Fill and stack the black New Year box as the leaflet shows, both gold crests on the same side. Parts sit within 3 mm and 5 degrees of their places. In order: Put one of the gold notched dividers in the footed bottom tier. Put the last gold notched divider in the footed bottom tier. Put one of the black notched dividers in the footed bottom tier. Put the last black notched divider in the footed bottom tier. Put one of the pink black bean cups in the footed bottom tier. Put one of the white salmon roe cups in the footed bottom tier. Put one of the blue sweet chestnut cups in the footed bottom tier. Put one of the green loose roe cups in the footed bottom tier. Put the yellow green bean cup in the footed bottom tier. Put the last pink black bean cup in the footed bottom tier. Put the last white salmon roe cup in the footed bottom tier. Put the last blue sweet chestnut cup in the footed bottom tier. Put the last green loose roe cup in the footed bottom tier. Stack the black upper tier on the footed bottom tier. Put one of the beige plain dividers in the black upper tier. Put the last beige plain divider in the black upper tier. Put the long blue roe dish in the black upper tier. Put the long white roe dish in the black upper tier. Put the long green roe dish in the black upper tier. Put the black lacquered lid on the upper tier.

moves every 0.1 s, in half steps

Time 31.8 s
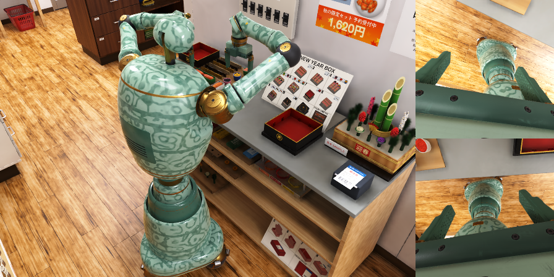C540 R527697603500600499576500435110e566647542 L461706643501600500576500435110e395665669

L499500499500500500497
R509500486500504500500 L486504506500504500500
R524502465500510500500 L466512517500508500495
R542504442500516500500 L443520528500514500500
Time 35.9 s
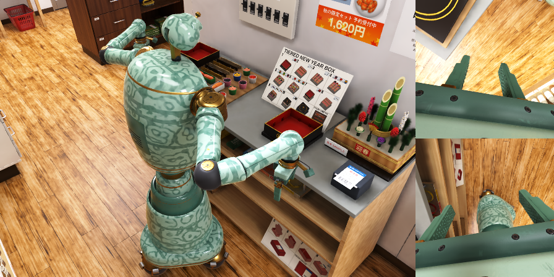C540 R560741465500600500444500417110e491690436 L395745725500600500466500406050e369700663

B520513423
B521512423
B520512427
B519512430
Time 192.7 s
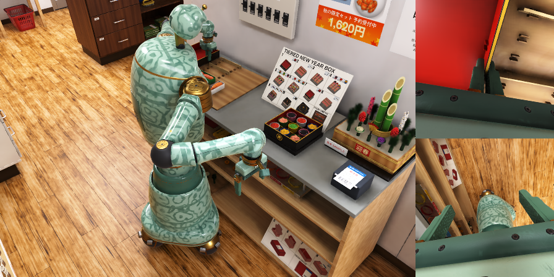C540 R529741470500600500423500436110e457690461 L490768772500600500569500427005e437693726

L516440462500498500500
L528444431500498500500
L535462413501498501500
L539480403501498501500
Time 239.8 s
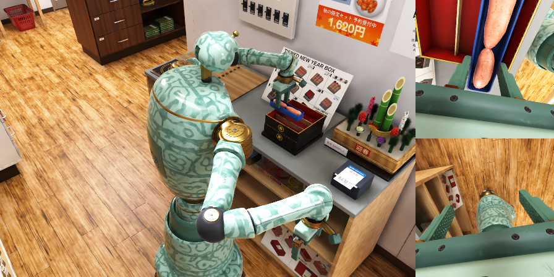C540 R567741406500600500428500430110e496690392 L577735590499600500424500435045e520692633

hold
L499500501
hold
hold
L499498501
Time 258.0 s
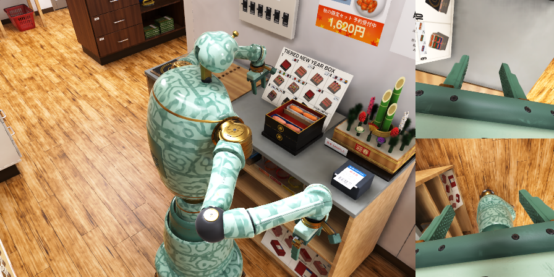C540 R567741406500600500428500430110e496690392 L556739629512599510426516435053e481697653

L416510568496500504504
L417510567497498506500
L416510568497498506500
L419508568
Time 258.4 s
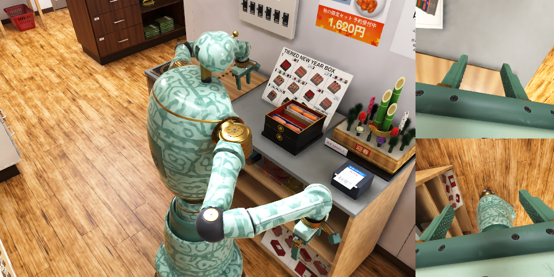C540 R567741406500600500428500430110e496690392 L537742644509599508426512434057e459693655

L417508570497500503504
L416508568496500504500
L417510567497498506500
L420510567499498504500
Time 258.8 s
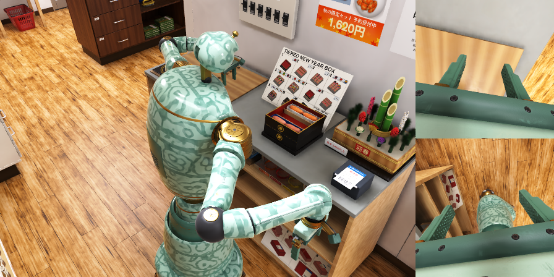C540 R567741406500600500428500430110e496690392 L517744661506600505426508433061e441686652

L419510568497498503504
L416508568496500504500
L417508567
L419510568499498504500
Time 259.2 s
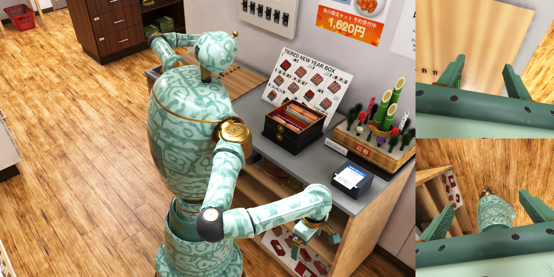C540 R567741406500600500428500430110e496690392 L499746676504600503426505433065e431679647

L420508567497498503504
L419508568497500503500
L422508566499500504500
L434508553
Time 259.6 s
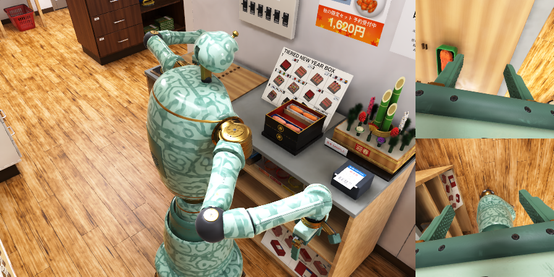C540 R567741406500600500428500430110e496690392 L482748691501600500426501432069e427676645

L453504538500500503500e496506499
L476502521
hold
L500500500
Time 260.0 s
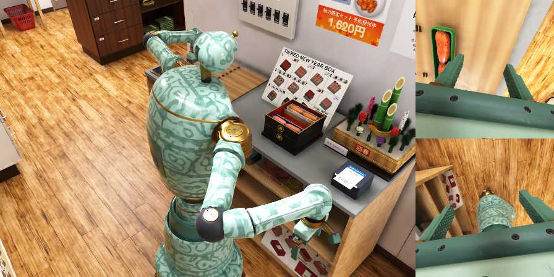C540 R567741406500600500428500430110e496690392 L475749696500600500426500432069e427677645

hold
hold
B504507500
B511520501
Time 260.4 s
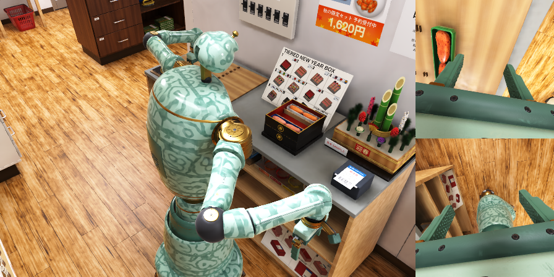C540 R567742407500600500428500430110e496690393 L475748697500600501426501432069e427677646

B517533501
B522543501
B524547501
B525548501
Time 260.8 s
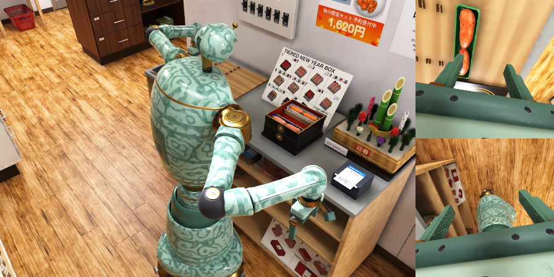C540 R568741425500600500428500430110e497690413 L476749714500600500427500432069e427677665

B522542501
B517532500
B510519500
hold
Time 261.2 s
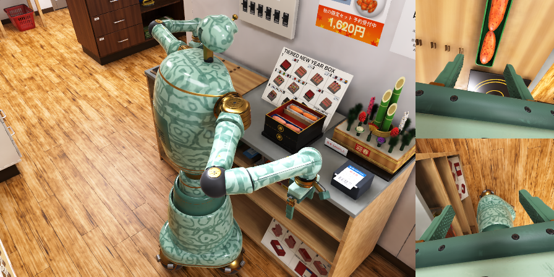C540 R569741443500600500429500430110e498690428 L476749733500600500427500432069e428677681

hold
hold
hold
hold
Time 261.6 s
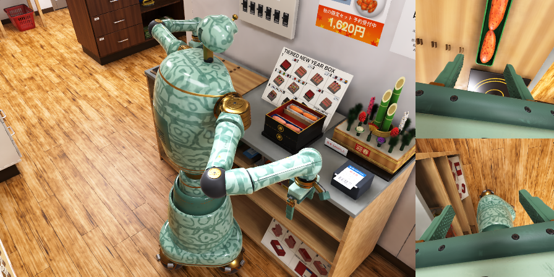C540 R569741444500600500429500430110e498690429 L476749733500600500427500432069e428677681

hold
hold
L502526490500500500494
L504554482500498500489
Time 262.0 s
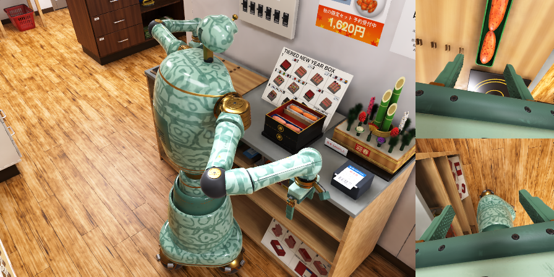C540 R569741444500600500429500430110e498690429 L476751732500600500427500432069e428677682

L507570482
L506576483
L502562490
L500540497
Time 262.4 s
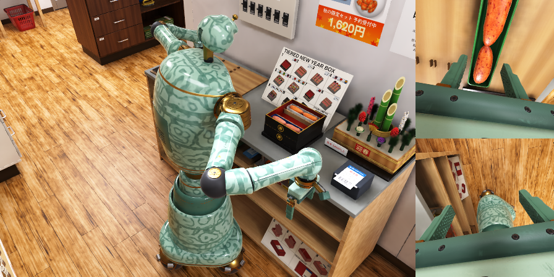C540 R569741444500600500429500430110e498690429 L478766729500600500427500432058e431680683

L500518500
L500504500
hold
L500498500500500500479
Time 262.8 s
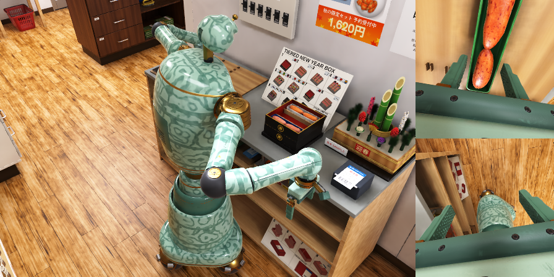C540 R569741444500600500429500430110e498690429 L478769729500600500427500432058e431680684

hold
L500500500
hold
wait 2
L503472497
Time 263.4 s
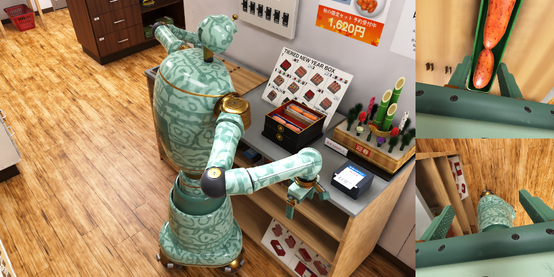C540 R569741444500600500429500430110e498690429 L478768728500600500427500432045e431680684

L507446490
L526434466
L546438441
L559452426
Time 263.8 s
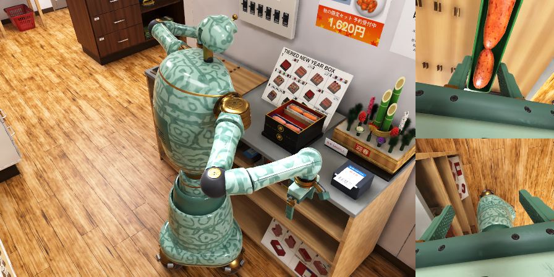C540 R569741444500600500429500430110e498690429 L485755720500600501427501431045e428676681

L565470417497502500500
L566476413
L566476413
L569476410
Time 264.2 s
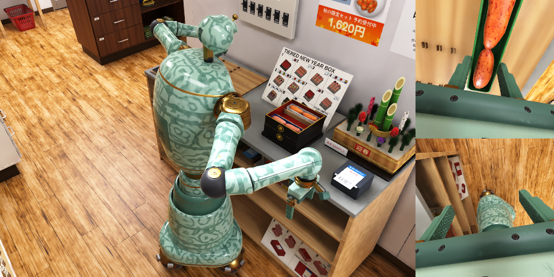C540 R569741444500600500429500430110e498690429 L497750704500600501427500432045e430677683

L570478412499502501500
L569478413
L569476413
L567476414
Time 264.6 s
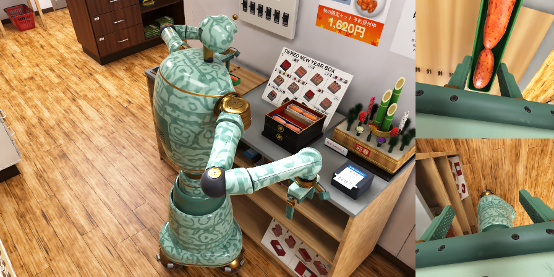C540 R569741444500600500429500430110e498690429 L514745682499600501426500432045e440685688

L567478414499502499500e578544522
L566478416
L567476414
L569476413
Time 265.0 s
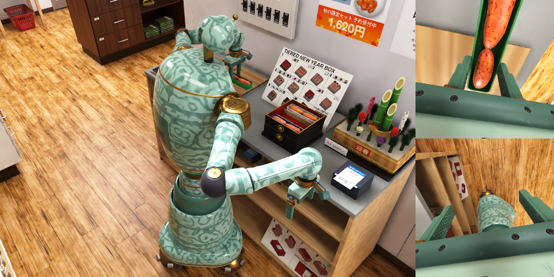C540 R569741444500600500429500430110e498690429 L529740664500600500426500433045e460693692

L569476413500502500500
L567478414
L566480416
L566480416
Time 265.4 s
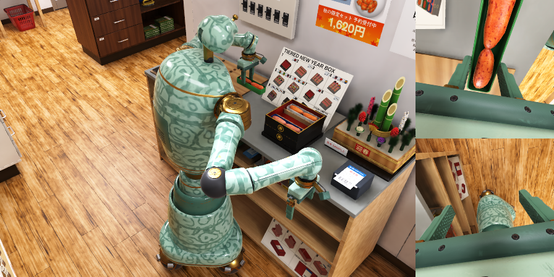C540 R569741444500600500429500430110e498690429 L544736645499600501425500434045e485695690

L566482413
L567484412e605494456
L569488413499502499500e600498447
L567490414e593496440
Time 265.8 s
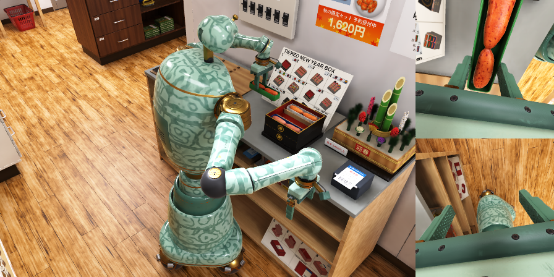C540 R569741444500600500429500430110e498690429 L557733628499600501425500434045e509693680

L569492413
L569496413
L569500413
L569504413e567508417
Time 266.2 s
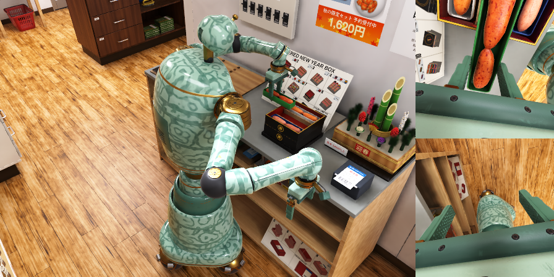C540 R569741444500600500429500430110e498690429 L574732607499600501424500434045e527691664

L569506413497502497500e560514410
L563508421e549514416
L550510437
L530508462
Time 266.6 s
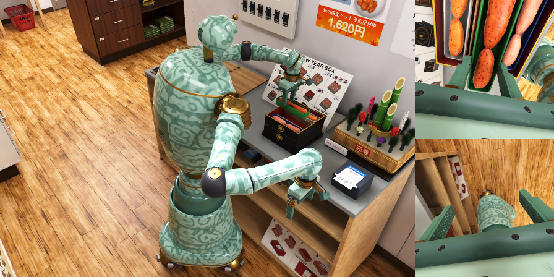C540 R569741444500600500429500430110e498690429 L585734592499600500424500435045e538693646

hold
L500498503499500499500
hold
L503502500
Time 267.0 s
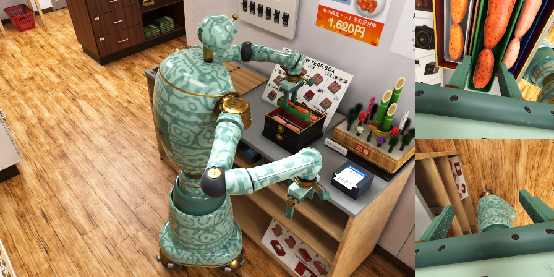C540 R569741444500600500429500430110e498690429 L586735591500600500424500435045e539693644

L511514492
L514528486500502500500
L511544489
L504550496
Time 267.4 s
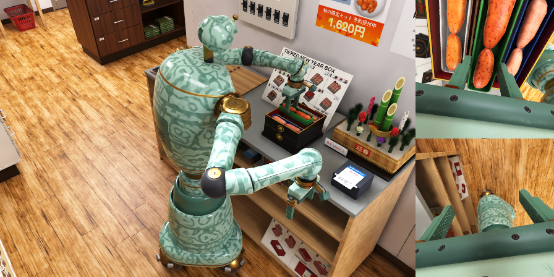C540 R569741444500600500429500430110e498690429 L589741589499600500423500436045e540698641

L500548500499500499500
L497540500
L497530500
L499522499
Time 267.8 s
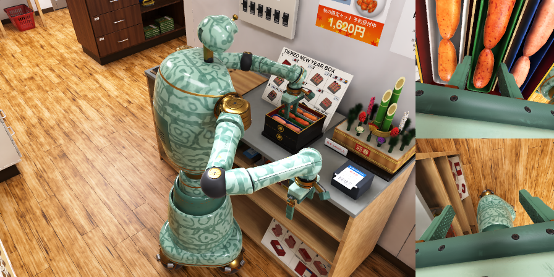C540 R569741444500600500429500430110e498690429 L589751589500600500423500436045e539704640

L500512500
hold
L499502501
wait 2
L497500500
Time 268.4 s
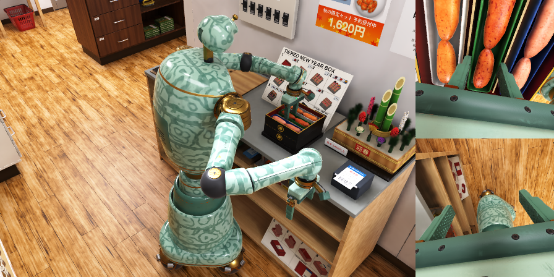C540 R569741444500600500429500430110e498690429 L589751589500600500423500436045e538705640

L496500501
hold
L499502501500500500510
L500502500500500500504
hold
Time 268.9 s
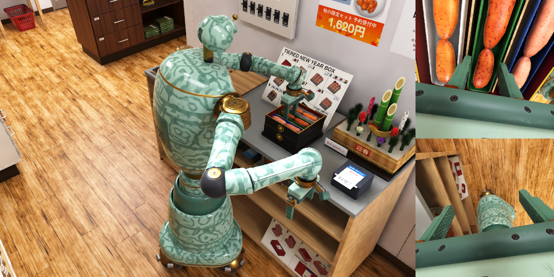C540 R569741444500600500429500430110e498690429 L588751589500600500423500436045e538705640

hold
hold
hold
hold
L497474500e503488500
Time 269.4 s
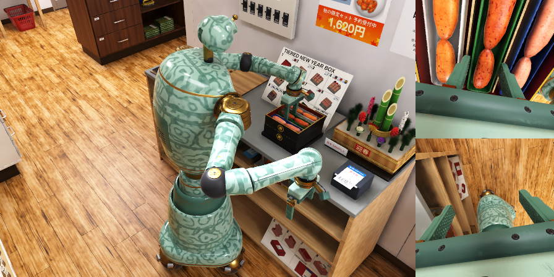C540 R569741444500600500429500430110e498690429 L589751589500600500423500436049e538705640

L496446504e504468507
L481428521e500450531
L461430541e487450555
L441458560e468472576
